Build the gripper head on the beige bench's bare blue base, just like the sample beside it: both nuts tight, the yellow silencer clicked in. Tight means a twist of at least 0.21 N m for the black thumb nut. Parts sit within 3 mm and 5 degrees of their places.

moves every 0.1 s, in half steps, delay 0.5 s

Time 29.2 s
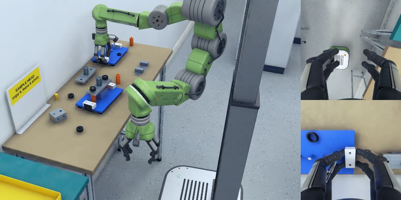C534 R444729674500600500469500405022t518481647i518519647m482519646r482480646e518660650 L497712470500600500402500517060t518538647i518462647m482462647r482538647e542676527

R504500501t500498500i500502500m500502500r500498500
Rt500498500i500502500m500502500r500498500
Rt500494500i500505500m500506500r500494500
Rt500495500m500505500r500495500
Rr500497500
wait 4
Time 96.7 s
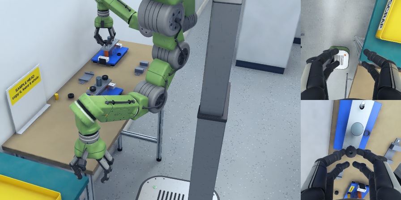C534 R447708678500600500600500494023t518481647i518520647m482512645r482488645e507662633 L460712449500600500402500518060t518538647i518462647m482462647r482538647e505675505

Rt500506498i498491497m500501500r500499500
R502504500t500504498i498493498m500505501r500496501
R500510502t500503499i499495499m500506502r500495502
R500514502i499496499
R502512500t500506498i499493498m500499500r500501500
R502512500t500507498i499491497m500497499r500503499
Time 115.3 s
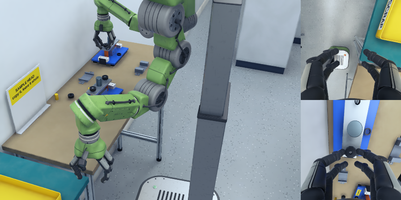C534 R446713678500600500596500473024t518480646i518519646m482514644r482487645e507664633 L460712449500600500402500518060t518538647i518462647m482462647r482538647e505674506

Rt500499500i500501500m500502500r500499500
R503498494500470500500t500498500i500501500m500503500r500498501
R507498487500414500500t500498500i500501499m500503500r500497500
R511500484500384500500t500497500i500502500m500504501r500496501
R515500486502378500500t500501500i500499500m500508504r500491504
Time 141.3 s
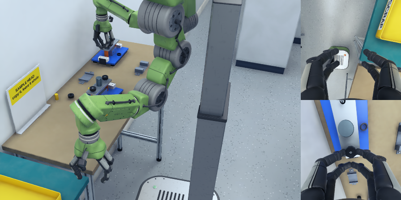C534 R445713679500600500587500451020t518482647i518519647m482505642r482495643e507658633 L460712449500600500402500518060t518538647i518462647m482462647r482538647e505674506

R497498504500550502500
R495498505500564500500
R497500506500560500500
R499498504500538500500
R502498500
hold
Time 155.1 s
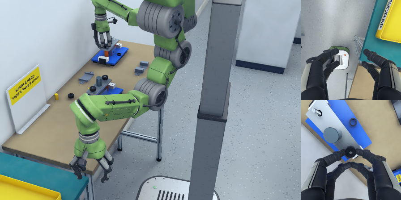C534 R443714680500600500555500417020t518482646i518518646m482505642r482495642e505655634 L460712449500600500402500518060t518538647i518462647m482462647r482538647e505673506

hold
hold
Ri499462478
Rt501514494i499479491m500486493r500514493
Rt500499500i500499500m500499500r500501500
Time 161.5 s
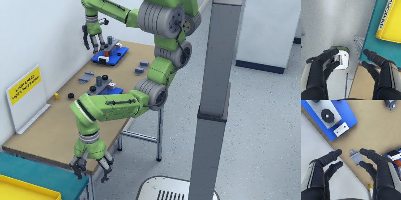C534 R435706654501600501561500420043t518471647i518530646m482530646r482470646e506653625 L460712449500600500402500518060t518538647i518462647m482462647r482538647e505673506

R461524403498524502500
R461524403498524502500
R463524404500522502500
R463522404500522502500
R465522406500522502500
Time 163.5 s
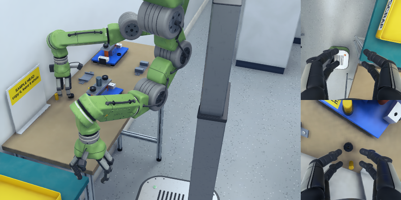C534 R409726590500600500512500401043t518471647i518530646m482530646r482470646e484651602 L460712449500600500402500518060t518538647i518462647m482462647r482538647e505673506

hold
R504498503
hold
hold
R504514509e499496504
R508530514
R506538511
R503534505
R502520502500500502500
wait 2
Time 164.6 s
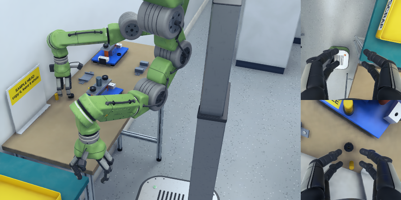C534 R409727591500600500512500401043t518471647i518530646m482530646r482470646e485651603 L460712449500600500402500518060t518538647i518462647m482462647r482538647e505673506

Rt500503500i500498500m500498500r500502500
Rt500508500i500492500m500492500r500508500
Rt500512500i500488500m500489500r500511500
Rt500505500i500489500m500489500r500511500
Rt500505500i500495500m500496500r500504500
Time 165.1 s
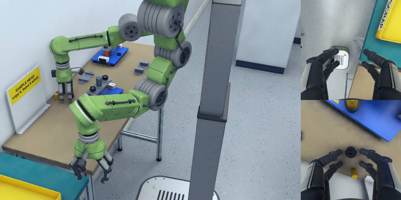C534 R410734592500600500512500401043t518471647i518530646m482530646r482470646e484653603 L459712449500600500402500518060t518538647i518462647m482462647r482538647e505673506

Rt500502499i500498499
Rt500508498i500492497m500494498r500506498
Rt500513495i500484494m500487495r500514495
Rt500515494i500479492m500482493r500518493
Ri500479492m500487495
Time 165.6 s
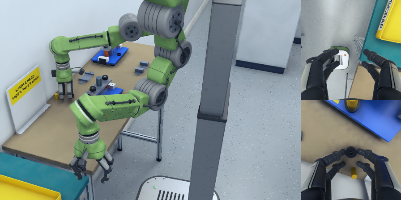C534 R410734592500600500512500401026t518480647i518522647m482520646r482479646e485653603 L460712449500600500402500518060t518538647i518462647m482462647r482538647e505673506

Rt500512496i500480494m500495499r500505499
Rt500507498i500488497m500504502r500496502
Rt500506499i500490498m500506503r500494503
Ri500491497m500506502r500494502
Rt500506498i500492497r500495501
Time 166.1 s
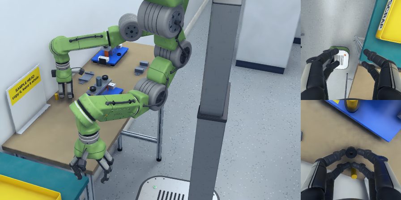C534 R410734592500600500512500401023t518482646i518521646m482507642r482494642e485653603 L460712449500600500402500518060t518538647i518462647m482462647r482538647e505673506

R504496501t500505498i500493498m500504501r500496501e496488499
R504476501
R503454505
R507444516500504500500t500507498i500491498m500499500r500501500
R512444533500508500500t500508498i500488497m500496499r500504499
R522456557498512500500t500509497i500486496m500494498r500506498
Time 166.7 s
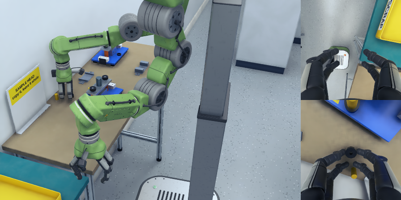C534 R410734592500600500512500401024t518481647i518521647m482513644r482487644e485653603 L460712449500600500402500518060t518538647i518462647m482462647r482538647e505673506

R530468579500518500500t500510497i500485495m500494498r500506498
R536474592500522498500
R537474598500522498500i500486495m500499499r500501499
R538474601500522498500t500508497i500488496m500501500r500499500
R538474601500524498500t500507497i500490496m500504501r500496501
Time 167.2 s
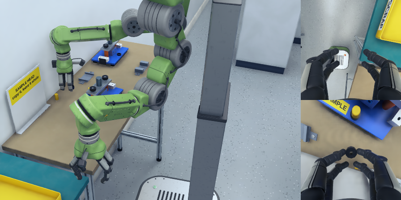C534 R412722596499600500508500400024t518481647i518521647m482513645r482488645e487649605 L460712448500600500402500518060t518538647i518462647m482462647r482538647e505673506

R538472603500524500500t500506498i500491497m500505502r500495502
R538472601500524500500
R538472601502522498500t500508497i500488496m500499500r500501500
R538472601502524498500t500510496i500486495m500496498r500505498
R538474601500524498500i500485495m500495498
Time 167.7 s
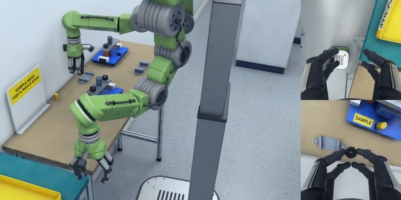C534 R420716620500600500489500401023t518481647i518521647m482509643r482492643e497648613 L460712449500600500402500518060t518538647i518462647m482462647r482538647e505673506

R538474601500524500500t500510497
R536472600502522500500t500508497i500487496m500501500r500499500
R537472598502522498500t500507498i500489497m500503501r500497501
R539472599502522498500i500488497m500502501r500498501
R539474599502524500500i500489497m500502501r500498501
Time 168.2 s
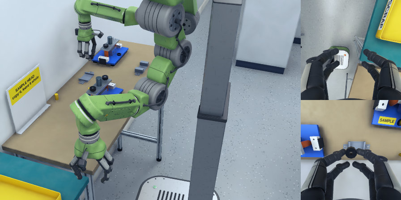C534 R430709646500600500468499405023t518481647i518521647m482510643r482491643e503645621 L460712449500600500402500518060t518538647i518462647m482462647r482538647e505673506

R538480601500524500500t500507498i500490497m500502501r500498501
R538486601500524500500t500506498i500492497m500503501r500497501
R538492603502524500500i500491497m500502501
R538496601502524500500t500507498i500490497m500501500r500499500
R537498596502522498500t500508497i500488496m500497499r500502499
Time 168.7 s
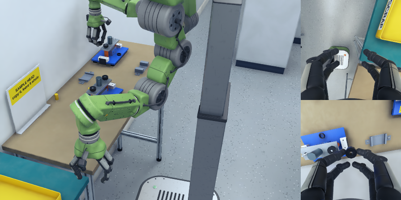C534 R439702672500600500450500414024t518481647i518521647m482510643r482490643e504642630 L460712449500600500402500518060t518538647i518462647m482462647r482538647e505673506

R533500585502520498500t500510496i500486495m500495498r500505498
R527512564502514500500i500485495m500495498r500505498
R517524542502510500500t500510497
R508536520
R503536507
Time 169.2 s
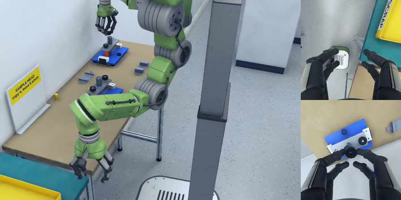C534 R449700698500600499432499427024t518481647i518521647m482513644r482488644e503639643 L460712449500600500402500518060t518538647i518462647m482462647r482538647e505673506

R502526498t500509497i500486496m500501501r500500501
Rt500506498i500491497m500505502r500495502
Rt500504499i500493499m500507503r500493503
Ri500493498
hold
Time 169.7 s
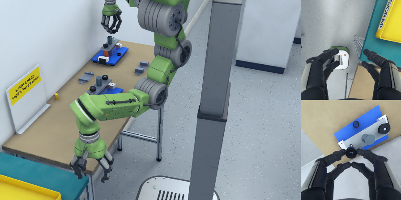C534 R453705711501600499425500433023t518481647i518521647m482508642r482492642e502639652 L460712449500600500402500518060t518538647i518462647m482462647r482538647e505673506

hold
R501498496
hold
R501498496
hold
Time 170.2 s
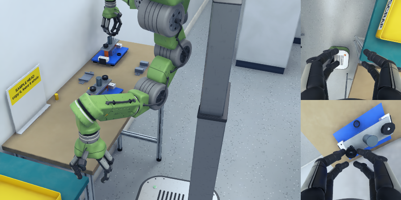C534 R453708711500600500425500433024t518481647i518521647m482514645r482486645e502641652 L460712449500600500402500518060t518538647i518462647m482462647r482538647e505673506

hold
hold
hold
hold
hold
R502504498
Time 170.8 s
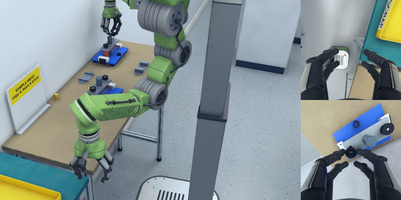C534 R453708711500600500425500433024t518481647i518521647m482515645r482486645e502641651 L460712449500600500402500518060t518538647i518462647m482462647r482538647e505673506

R504510499e502514498
R504514499e502522498 Le498500500
R504514499e502520498 Le500498500
R502514498
R502516498
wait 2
R502502498
Rt500506498m500499499r500501499
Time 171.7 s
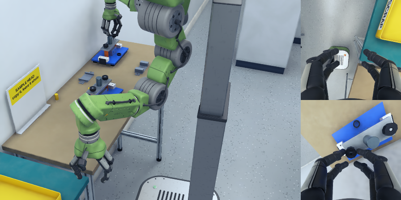C534 R453710711500600500425500433024t518481647i518521647m482515645r482486645e503644651 L460712449500600500402500518060t518538647i518462647m482462647r482538647e505673506

R502502500500508502500t500507498i500491498m500498499r500502499
R506500503500548502500t500508497i500490497m500497499r500503499
R511498506500592500500t500509496i500487496m500495498r500505498
R515498505500616500500
R518498503502618500500
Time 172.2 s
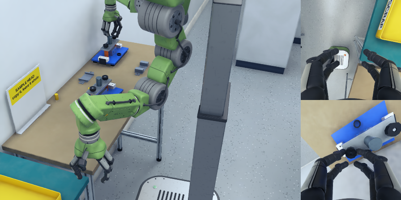C534 R454712711500600500425500433024t518481647i518521647m482515645r482486645e502645651 L460712449500600500402500518060t518538647i518462647m482462647r482538647e505672506

R518498499502618500500t500511496i500486495m500497499r500503499
R517498495500620500500t500512496i500484495m500496499r500504499
R518498493500620500500
R516498489500618500500
R513498486500618500500i500486495m500499499r500501499
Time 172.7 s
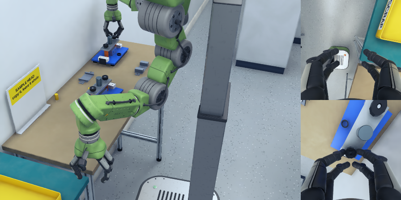C534 R456712712500600500400500491023t518481647i518520647m482510643r482491643e503643652 L460712449500600500402500518060t518538647i518462647m482462647r482538647e505673506

R511498486500612500500t500508498i500490497m500500499r500500499
R508498489500572500500t500503499i500496499m500500499r500499500
R505498497500522500500t500499500i500501500m500501500
R501498506500460500500t500499500m500501501r500499501
R498498512500410500500t500498500i500501500m500502501r500498501
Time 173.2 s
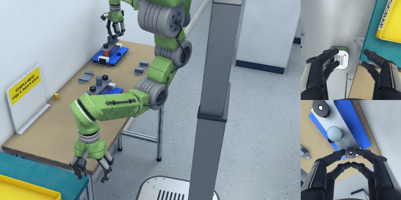C534 R459712710500600500443500582023t518481647i518520647m482507643r482493643e506640649 L460712449500600500402500518060t518538647i518462647m482462647r482538647e505673506

R493498515500386500500t500498500i500502500m500503501r500497501
R490498512500380500500t500496500i500504500m500508501r500493501
R486498510500380500500t500498499i500502499m500511502r500489502
R485498505500382500500m500511503r500489503
R484498501500382500500m500508503r500491503
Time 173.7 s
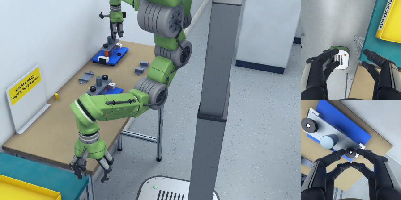C534 R460712709500600500463500593027t518479647i518522647m482508643r482492643e507640648 L460712449500600500402500518060t518538647i518462647m482462647r482538647e505672506

R484498497500380500500t500503500i500497500m500501502r500500502
R485498495500380502500t500504501i500496501m500497501r500503501
R487500492500390502500i500496500m500495500
R491500492500428500500t500505500i500495500m500497500
R499498496500478500500t500504498i500495498m500495498r500506498
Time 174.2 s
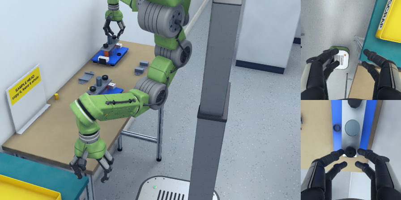C534 R457712712500600500401500513032t518476646i518524646m482520645r482481646e504644651 L460712449500600500402500518060t518538647i518462647m482462647r482538647e505672506

R506498503502542500500t500509497i500488496m500489496r500513495
R513498507502590500500t500513495i500483493m500484493r500518492
R519496506500614500500r500513494
R520496502500620500500t500513495i500483494m500492497r500508497
R519498497500620500500t500511496i500485495m500495499r500504499
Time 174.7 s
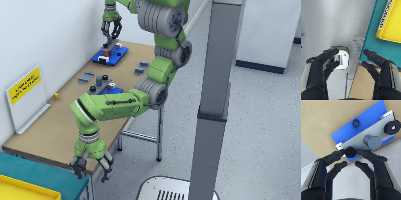C534 R453712711500600500425500434024t518480647i518520647m482517647r482482647e502647651 L460712449500600500402500518060t518538647i518462647m482462647r482538647e505672506

R520496493500620500500t500510497i500486496m500497500r500503500
R518496489500620502500t501509497i500488497m500498500r500502500
R515498486500618500500t501508498i500489497m500499500r500501500
R513498484500618500500t501506498i500492497m500502501r500498501
R509498483500612500500t500504499i500494498
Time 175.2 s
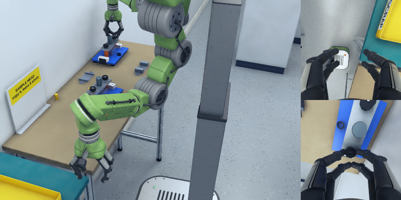C534 R457712712500600500401500512021t518481647i518518646m482507642r482495642e504644651 L460712449500600500402500518060t518538647i518462647m482462647r482538647e505673506

R506498489500572500500t500502499i500498499m500501500r500499500
R503498494500530500500t499500500i500501500m500499499r500501499
Rt500499500m500500499r500500499
Rt500498500i500501500m500502500r500498500
Rt500497499i500502500m500503500r500497500
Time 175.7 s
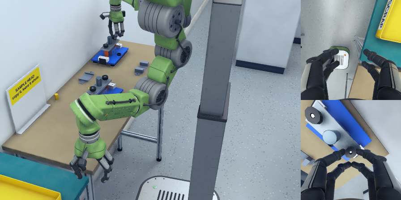C534 R460712709500600500462500592022t519481647i518519647m482508644r482493644e507640649 L460712449500600500402500518060t518538647i518462647m482462647r482538647e505672506

Rt500495499i500505500m500508501r500492501
Rt500497500i500504500m500511502r500488502
Rt500499500i500502499m500511502r500488502
R500498502500474500500m500508502r500491502
R498498510500430500500i500499500m500505501r500494502
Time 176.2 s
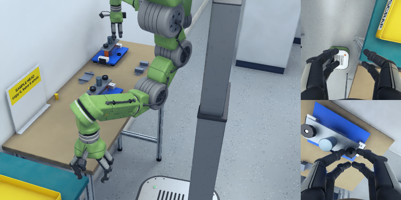C534 R460712708500600500484500599026t518479647i518521647m482509644r482492643e507640647 L460712449500600500402500518060t518538647i518462647m482462647r482538647e505672506

R495498513500396500500m500503501
R491498515500382500500
R488500510500380500500
R486498508500382500500
R485498503500382500500
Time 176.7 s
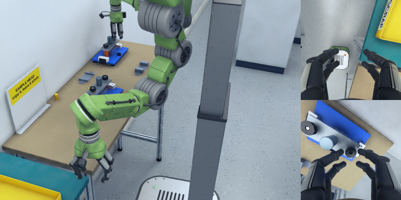C534 R460712709500600500471500596033t518475647i518524646m482522646r482479646e507640648 L460712449500600500402500518060t518538647i518462647m482462647r482538647e505673506

R484498501500382500500
R485500495500380500500t500505500i500495500m500495500r500505500
R485498491500380502500
R489498492500406502500t500505500i500495500m500495500r500505500
R495498495500452500500t500501499i500498499m500499499r500502499
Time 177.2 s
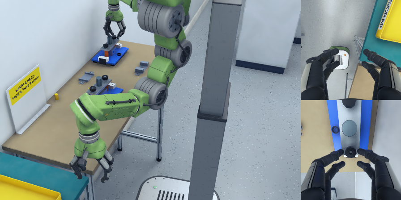C534 R457712712500600500403500524032t518476646i518524647m482524647r482477647e505643651 L460712449500600500402500518060t518538647i518462647m482462647r482538647e505673506

R502498500500512500500t500506498i500491497m500493497r500508497
R511498504500570500500t500511496i500484494m500486495r500514495
R517498507500606500500t500508497i500490496m500491497r500508497
R520498504500618500500t500507498i500491497m500497499r500503499
R520498500500618500500t500508497i500489496m500499500r500501500
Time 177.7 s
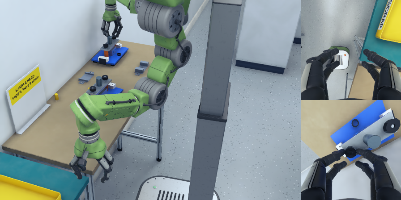C534 R453712711500600500424500435026t518479647i518521647m482519647r482481647e503647651 L460712449500600500402500518060t518538647i518462647m482462647r482538647e505672506

R519498495500618500500t500509497i500487495m500498499r500502499
R518498493500620500500t500511496i500485494m500496498r500505498
R518498489500620500500t500512496i500483494m500494498r500506498
R515496486500618500500t500513495i500481493m500494497r500506497
R511496484500618500500
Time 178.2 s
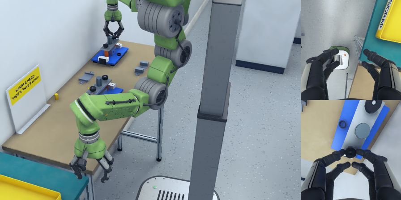C534 R456712712500600500400500502024t518480646i518520646m482509643r482491643e504644652 L460712449500600500402500518060t518538647i518462647m482462647r482538647e505672506

R509496485500594500500t500506498i500490497m500498499r500502499
R506498491500550500500t500499500i500500499m500501500r500499500
R502498500500490500500i500501500m500502500
R499498508500432500500t500498500i500501500m500502500r500498500
R495498513500394500500t500498500i500501500m500503500r500498500
